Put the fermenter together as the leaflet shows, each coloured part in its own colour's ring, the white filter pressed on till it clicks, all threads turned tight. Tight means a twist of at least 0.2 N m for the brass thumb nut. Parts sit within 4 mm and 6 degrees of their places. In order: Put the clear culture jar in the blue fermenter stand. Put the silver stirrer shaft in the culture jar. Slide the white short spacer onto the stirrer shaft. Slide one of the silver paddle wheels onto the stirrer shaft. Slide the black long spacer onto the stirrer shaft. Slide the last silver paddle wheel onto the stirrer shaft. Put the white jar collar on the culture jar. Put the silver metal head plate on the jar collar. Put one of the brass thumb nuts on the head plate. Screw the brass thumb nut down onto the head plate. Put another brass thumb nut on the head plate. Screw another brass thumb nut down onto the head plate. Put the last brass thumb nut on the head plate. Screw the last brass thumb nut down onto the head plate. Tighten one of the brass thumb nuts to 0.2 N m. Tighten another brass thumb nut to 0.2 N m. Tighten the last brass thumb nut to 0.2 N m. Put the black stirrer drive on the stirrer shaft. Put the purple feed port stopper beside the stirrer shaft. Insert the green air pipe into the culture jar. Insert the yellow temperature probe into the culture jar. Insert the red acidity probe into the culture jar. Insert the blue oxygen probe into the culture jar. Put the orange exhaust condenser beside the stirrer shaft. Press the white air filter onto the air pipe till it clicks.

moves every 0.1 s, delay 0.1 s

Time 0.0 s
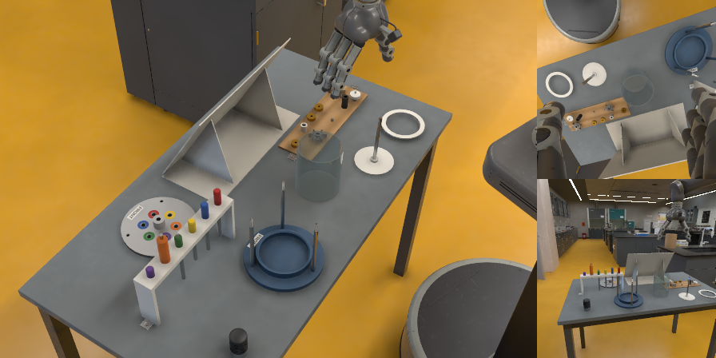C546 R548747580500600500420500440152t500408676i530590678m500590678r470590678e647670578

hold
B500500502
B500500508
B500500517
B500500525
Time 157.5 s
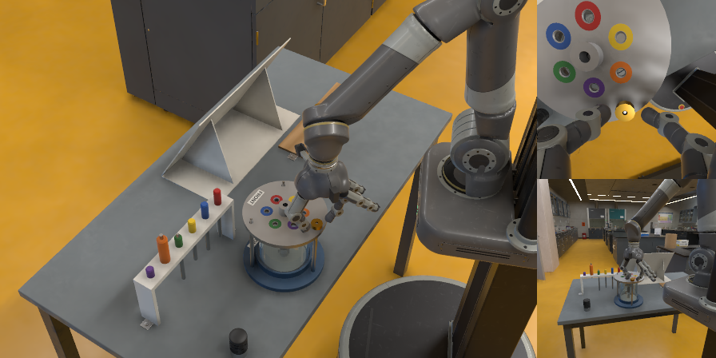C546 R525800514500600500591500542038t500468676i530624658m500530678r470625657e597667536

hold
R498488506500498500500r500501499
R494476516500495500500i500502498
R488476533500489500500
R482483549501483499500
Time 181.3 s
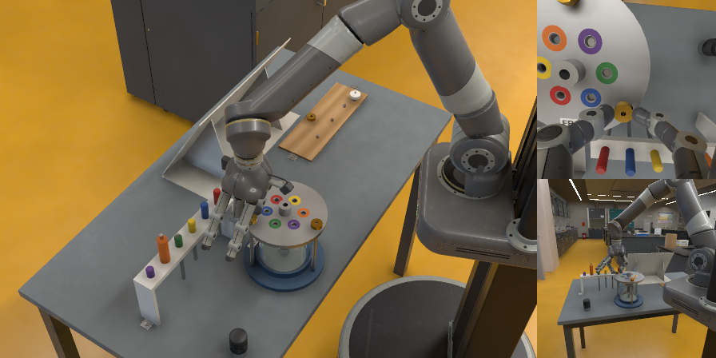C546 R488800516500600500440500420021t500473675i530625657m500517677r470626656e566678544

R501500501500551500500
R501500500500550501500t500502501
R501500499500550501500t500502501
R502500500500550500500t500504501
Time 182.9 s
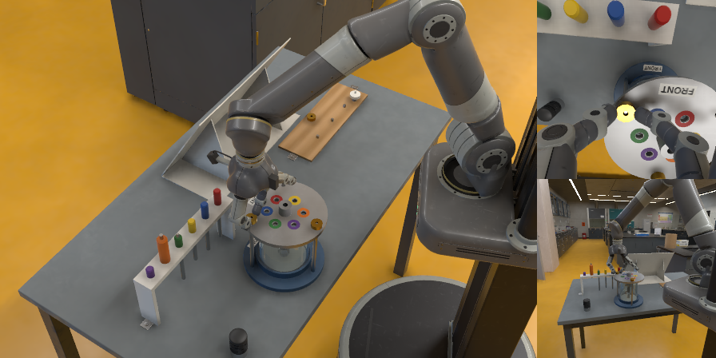C546 R489800517500600500559500580021t500476677i530625657m500520678r470626656e570676528

R501501499500550500500
R501500499500542500500
R501500499500527500500
R501501499501516500500
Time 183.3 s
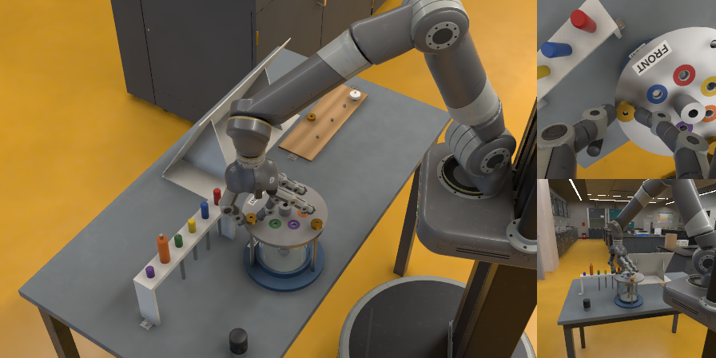C546 R489800517500600500598500520021t500475677i530625657m500520678r470626656e571676525

R500501499500512500500
R500500499500511500500
R500501499500511499500
R501501499500511499500e500502488
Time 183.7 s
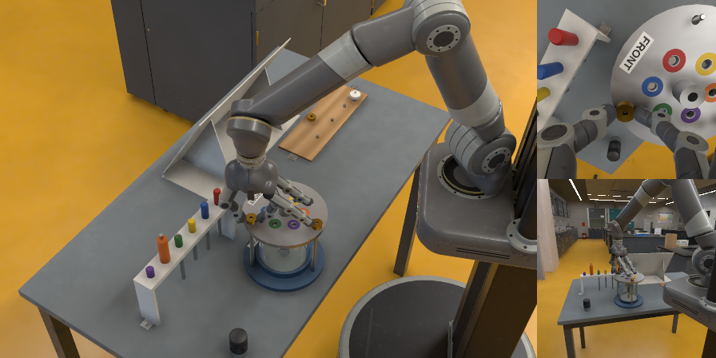C546 R489800517499600500600501498021t500475677i530625657m500520677r470626656e571676523

R501501499500511500500e503503477
R501501499500512500500e503504471
R501501499500512500500t500501498e503506471
R500500499500507500500t500502497
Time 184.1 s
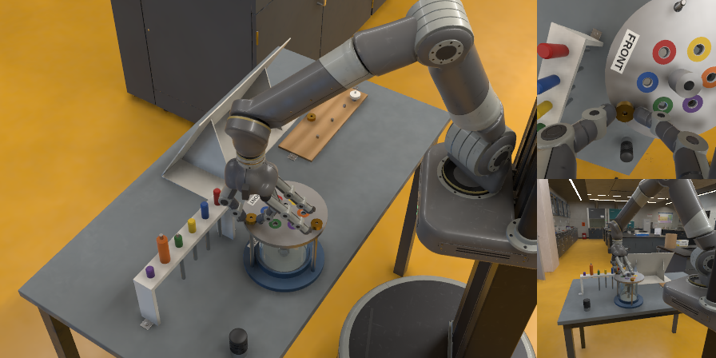C546 R489800516500600500598500480021t500474677i530625657m500519677r470626656e572677515

hold
R499500500500500500500t500506496
Rt500509497
Rt500503498m500505500
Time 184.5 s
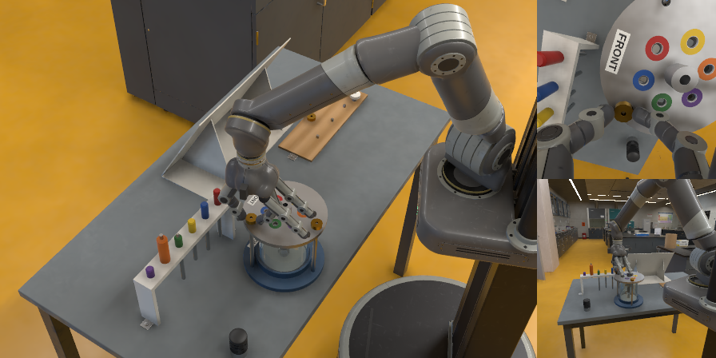C546 R489801516500600500596500473021t500472675i530625657m500517677r470626656e572678511

Rt500499498m500508499
Rt500495498m500507498
Rt500491500m500509499
Rt500493502m500507501
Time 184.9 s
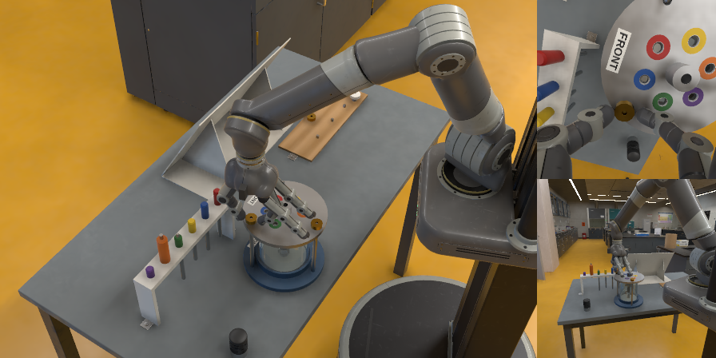C546 R489800516500600500596500473028t500472673i530625657m500523676r470626656e572679511

Rt500497502m500505502
Rt500501502m500502502
Rt500502501
hold
hold
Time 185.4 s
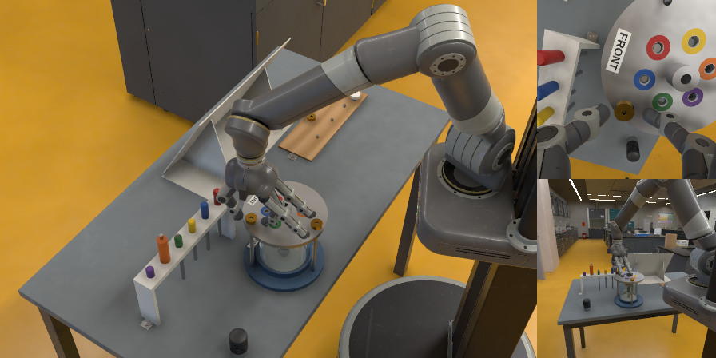C546 R489800516500600500596500473040t500467676i530625657m500531678r470626656e572678511

hold
R500500501500477500500
R500500501500455500500
R500500502500448500500
R500500501500447500500
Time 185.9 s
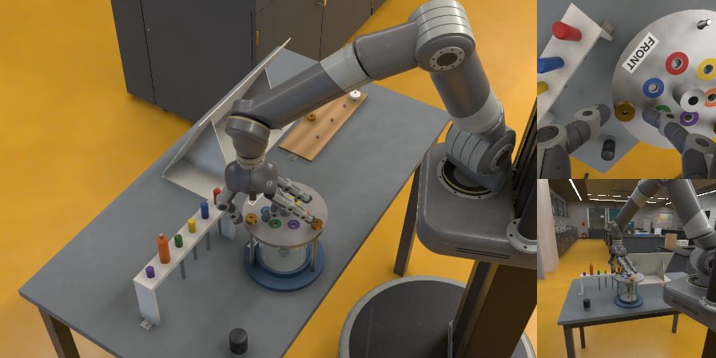C546 R489801517500600500599500517040t500467676i530625657m500531678r470626656e572678513

R500499501500448500500
R500499501500448500500
R500500501500447500500
R500500500500448500500
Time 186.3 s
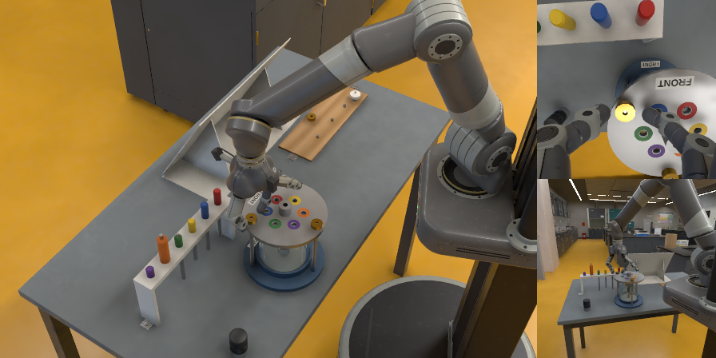C546 R489800517500600500555500584040t500467676i530625657m500531678r470626656e571677519

R500500500500448500500
R499500501499449500500
R499500501500450499500
R499500500500450500500
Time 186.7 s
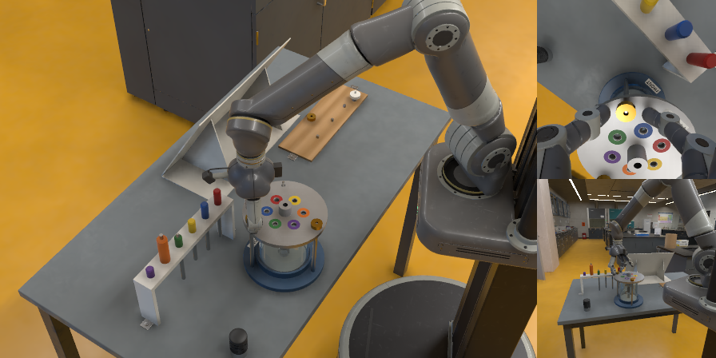C546 R488800517500600500478500598040t500467676i530625656m500531678r470626656e571676524

R500500499500450500500
R500499501500450500500
R499499501500450500500
R499500500500450499500
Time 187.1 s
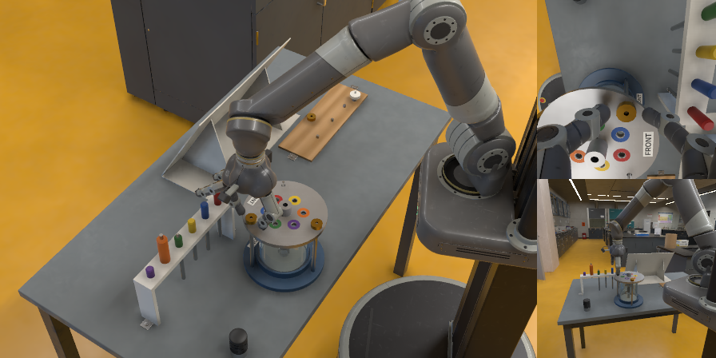C546 R488800517499600500416499554040t500467676i530625656m500531678r470626656e570676528

R500500499500451499500
R500500500500450500500
R501500500500450500500
R500500500500450500500
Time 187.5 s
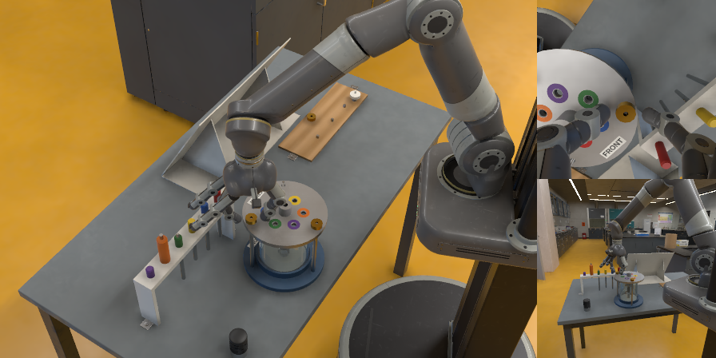C546 R488800517500600500402500479040t500467676i530625656m500531678r470626656e569676532

R500500499500450500500
R500500500500450500500
R500500500500451500500
R500500500500451500500
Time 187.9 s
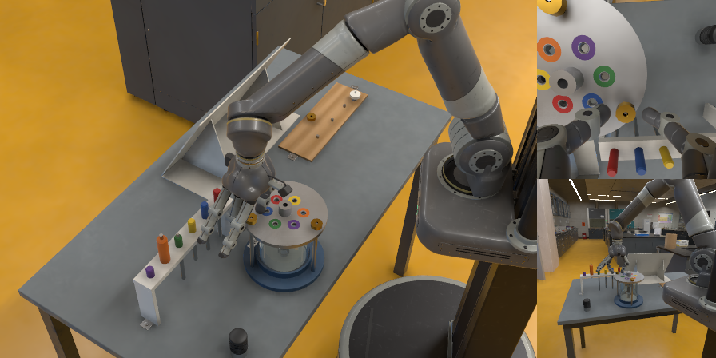C546 R488800517499600500445500416040t500467676i530625656m500531678r470626656e568676535

R500500500500450500500
R501499500500450500500
R501499500500450500500
R501500500501450500500
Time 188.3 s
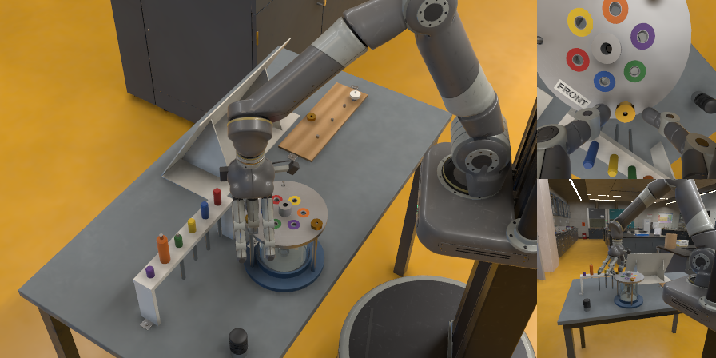C546 R488800516499600500519500402040t500467676i530625656m500531678r470626656e568676540

R500500500501450500500
R500500500500450499500
R500500500500450499500e498501507
R500500501500455500500
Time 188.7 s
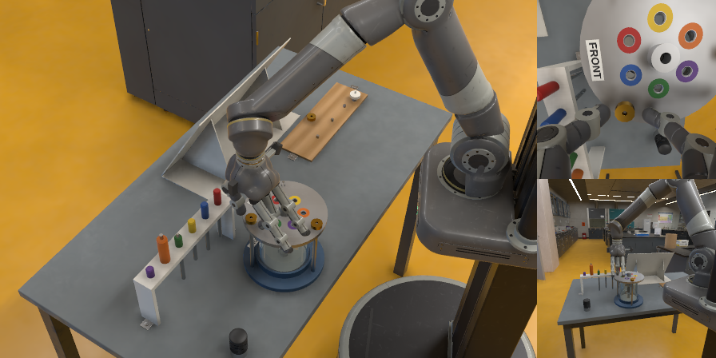C546 R489800516500600500583500444040t500467676i530625656m500531678r470626656e567677544

R501500500500468500500
R501500500500480500500
R500500500500485500500
R500500500500486500500
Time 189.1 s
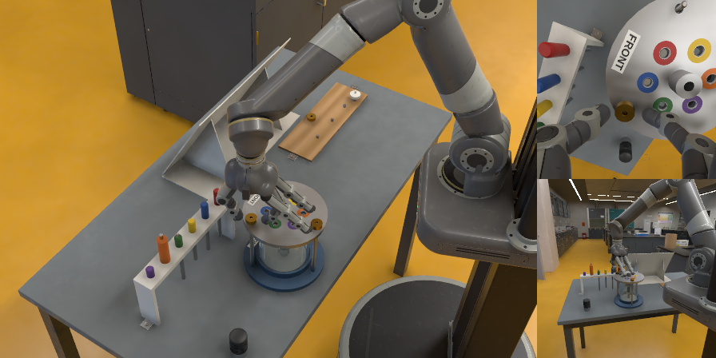C546 R489800516500600500599500486040t500467676i530625656m500531678r470626656e566678546

R500500500500486500500e498503512
R501501500500486500500e494508527
R501501501500486500500e490513539
R499499501499489500500e491514536
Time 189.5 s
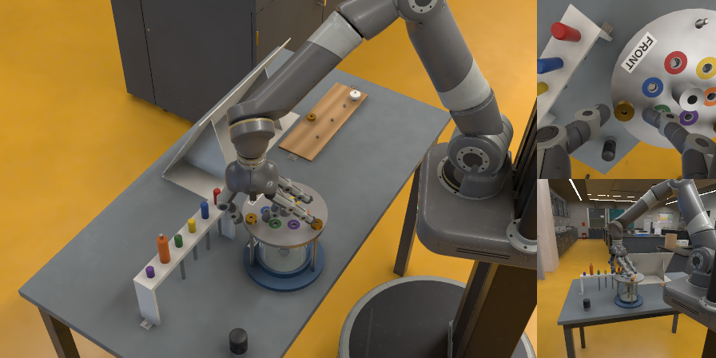C546 R489801516500600501600500509040t500467676i530625656m500531678r470626656e565679552

R499499500499495500500
hold
R500500499
hold
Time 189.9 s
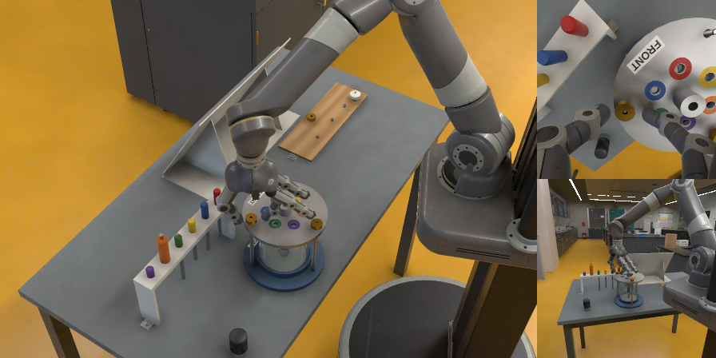C546 R489800516500600500599500516040t500467676i530625656m500531678r470626656e563683561

hold
Rt500508500m500492500
Rm500488498
Rm500487498
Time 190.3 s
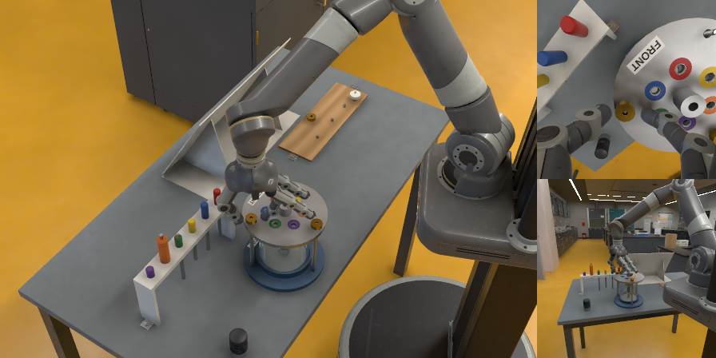C546 R489800517500600500599500516033t500470676i530625656m500527678r470626656e563683561

Rm500487497
Rt500503500m500488497
Rt500505500m500488497
Rt500507499
Rt500509498
Rt500510497
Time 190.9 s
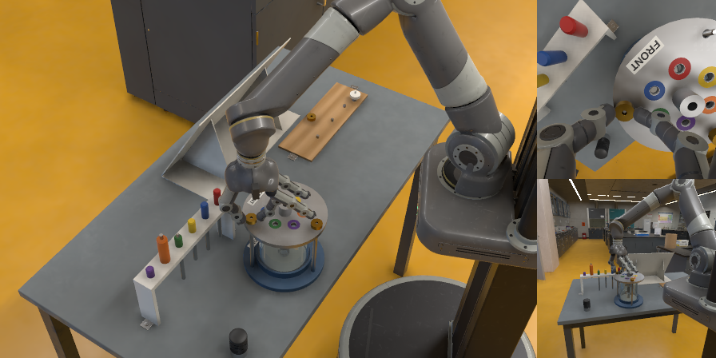C546 R489800517500600500599500516021t500474677i530625656m500519677r470626656e563683561

Rt500511496
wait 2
R500500500500522500500
R499500500500545500500
R499500499500553500500
R499500500500553500500
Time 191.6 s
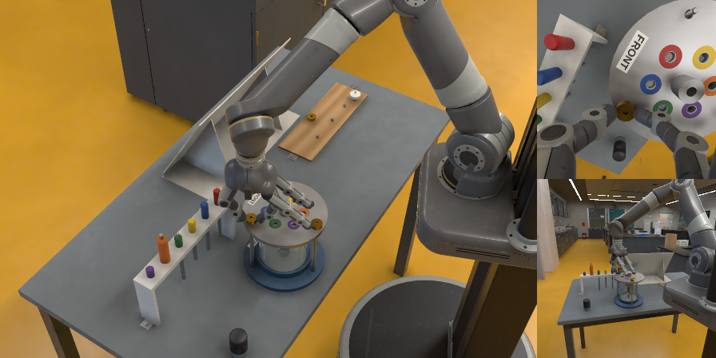C546 R489800516500600500598500482021t500475676i530625656m500520678r470626656e563682558

R499500500500552500500
R499500500500552500500
R499500500500553500500
R499500500500553500500
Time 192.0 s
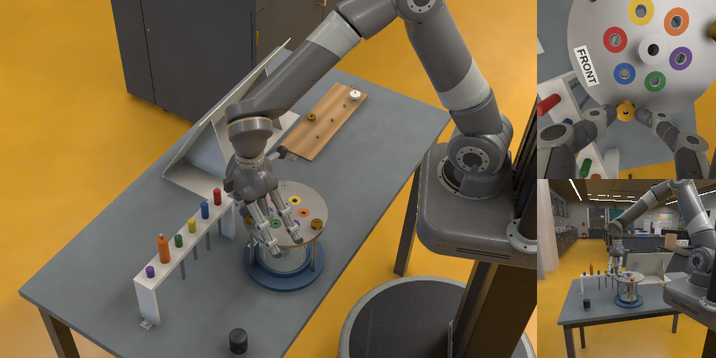C546 R488800516500600500555500416021t500476676i530625656m500520678r470626656e565680552

R499500501500552500500
R499500501500552500500
R499500501500552500500
R499500501500552500500
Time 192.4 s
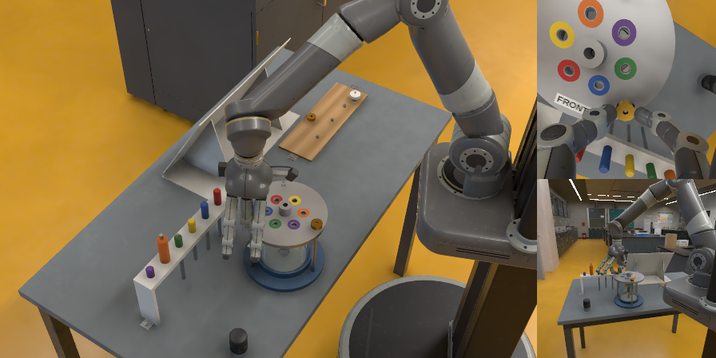C546 R488800517500600500476500403021t500476676i530625656m500520678r470626656e566678546

R499500501500552500500e501498493
R500500501501552500500
R500501501500551500500
R500501501500550500500
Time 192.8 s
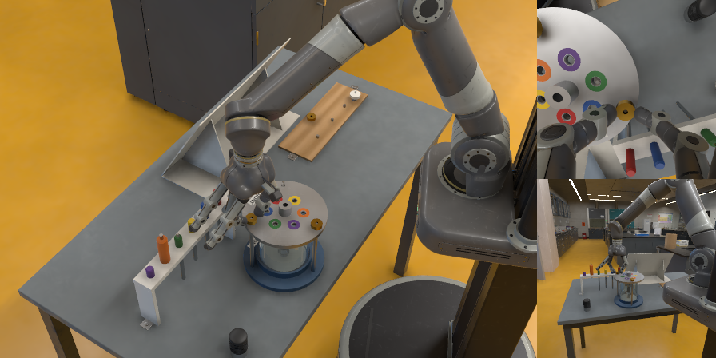C546 R488800517500600500413500450021t500476676i530625656m500520678r470626656e566677542

R500500502500550500500
R500500502500550500500
R500500501500550500500
R501500501500550500500
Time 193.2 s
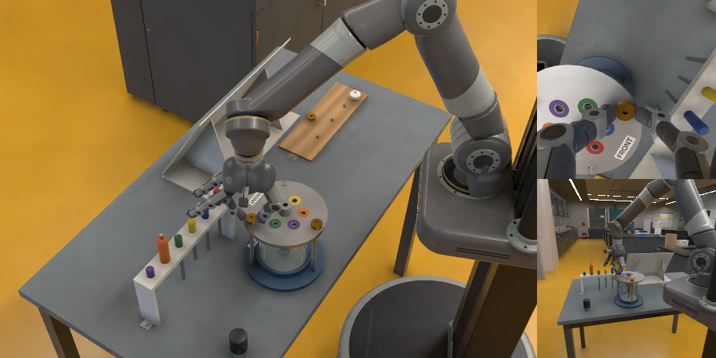C546 R488800517500600500403500525021t500475676i530625656m500520678r470626656e567676538

R501500501501550500500
R501501501501550500500
R501501501500550500500
R501500501500550500500
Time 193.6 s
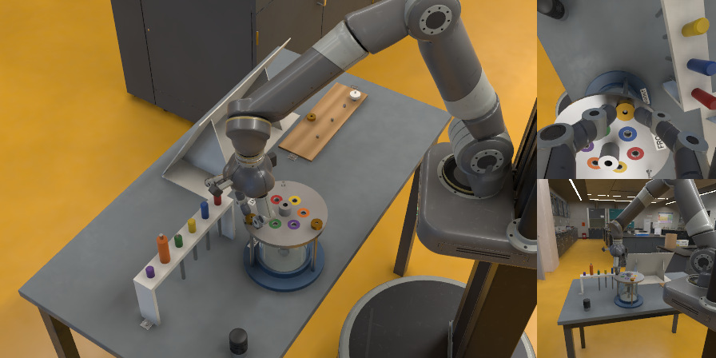C546 R488800517500600500449500586021t500475676i530625656m500520678r470626656e569676534

R501500500500550500500t500500499
R501501500500550500500
R501501500500550500500
R500500498501550500500t500505499
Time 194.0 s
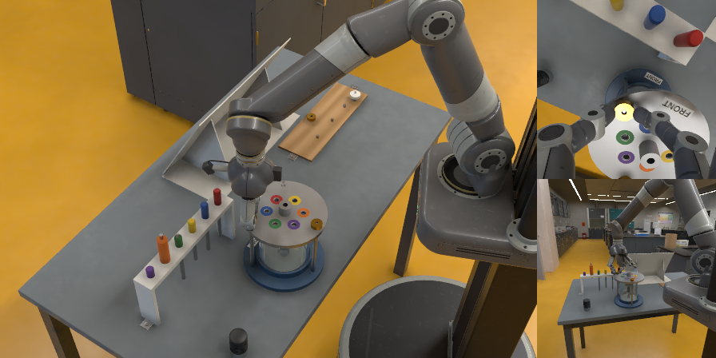C546 R489800518500600500524500597022t500473676i530625656m500518677r470626656e570676530

R500500498501550500500t500508499
R499500498500550500500t500511498e501501494
R499500498500550500500
R499501499500542500500t500502499
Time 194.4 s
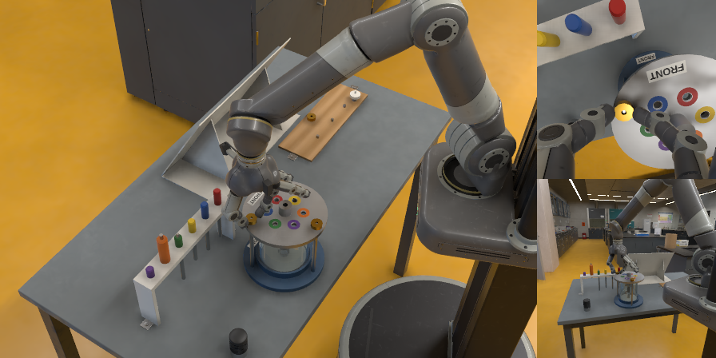C546 R489800517500600500585500552021t500474676i530625656m500518677r470626656e570676526

R499501500500527500500t500503499
R500500500500516500500t500504498
R499501500500512500500t500506498
R499501500500512500500t500507497
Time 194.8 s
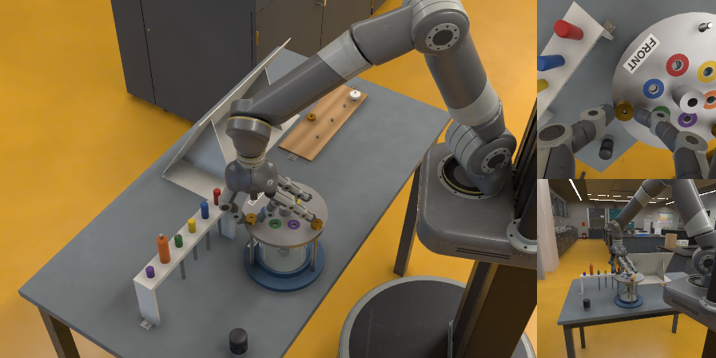C546 R489800516500600500600500507022t500473676i530625656m500519678r470626656e571676524

R499500500501512500500t500508497
R500501500501512500500e501501485
R500501500500511500500e503503475
R500501500500511500500e503505471
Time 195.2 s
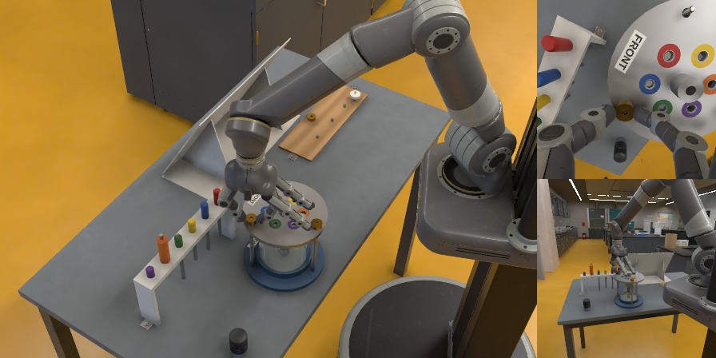C546 R489800516500600500599500488021t500474676i530625656m500519678r470626656e571677521

R500501501500511500500e503506472
R500500500500507500500
hold
R500500501500501500500
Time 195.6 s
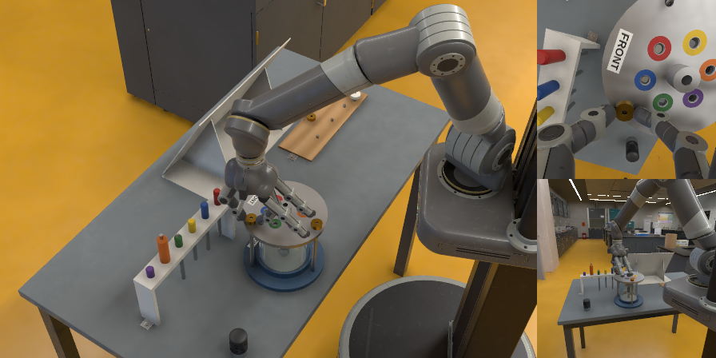C546 R489800516500600500596500474021t500474676i530625656m500519678r470626656e572678511

hold
hold
Rt500493500m500508500
Rt500488500m500509499
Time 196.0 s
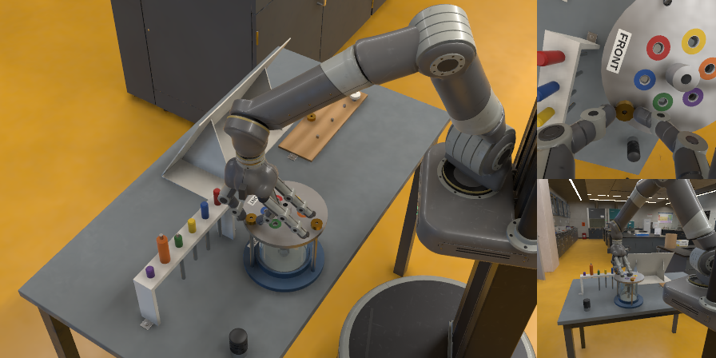C546 R489800516500600500596500473021t500474676i530625656m500519678r470626656e572678511

Rt500484499
Rt500492500m500509500
Rt500501500m500505501
Rt500505500m500502501
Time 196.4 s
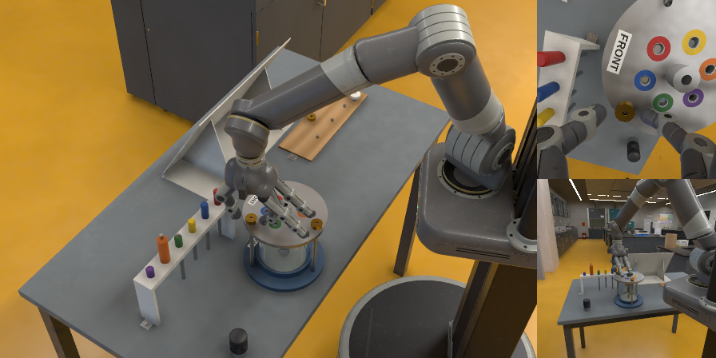C546 R489800516500600500596500473043t500461675i530625656m500528677r470626656e572678511

Rt500505501
hold
Rt500502500
Rt500501500
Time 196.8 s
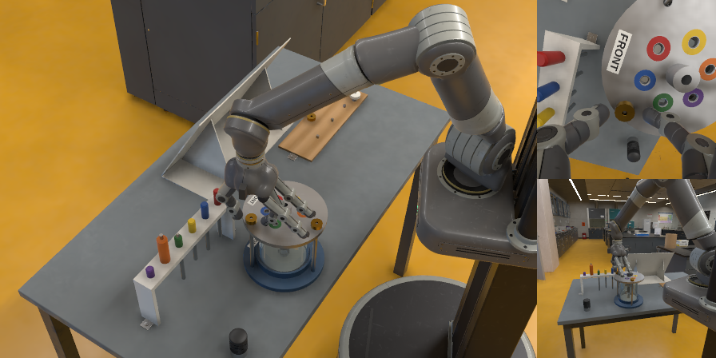C546 R489800516500600500596500473041t500466676i530625656m500531678r470626656e572678511

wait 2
R500500500500477500500
R500500501500454500500
R500500501500448500500
R501500501500448500500
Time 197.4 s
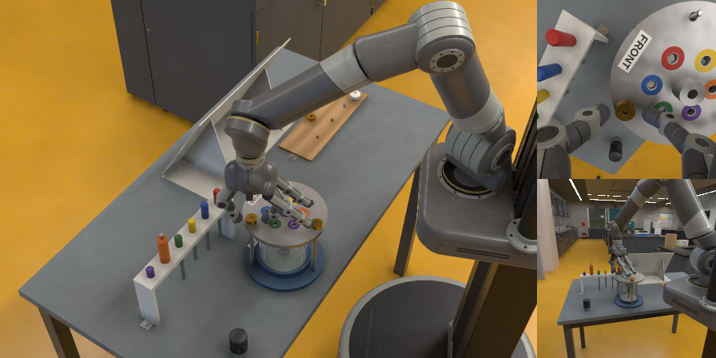C546 R489800516500600500600500507040t500467676i530625656m500531678r470626656e572678513

R500500500500447500500
R500499501500447500500
R500500501499448500500
R500500500499448500500
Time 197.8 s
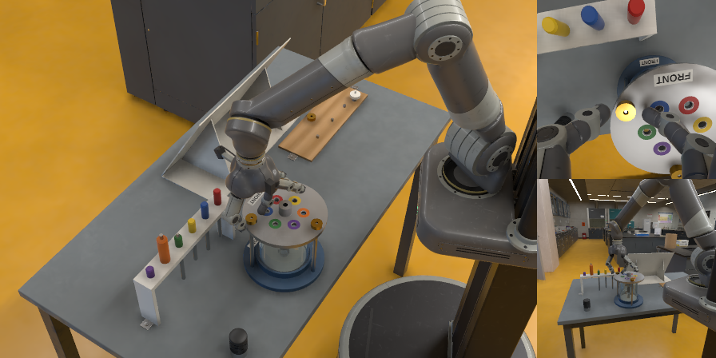C546 R489800517500600501563500578040t500467676i530625656m500530678r470626656e571677519

R500499501500448500500
R499499500500449500500
R499500500500450500500
R499500501500450500500
